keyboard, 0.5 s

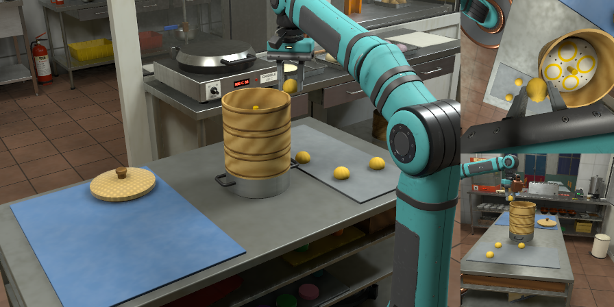R 137 436 1357, 0 100 0, -95 0 31, 38. Base. Camera 736, -2 42 91, 100 4 0

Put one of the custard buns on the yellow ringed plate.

> a83 f2 s8 q1 x1
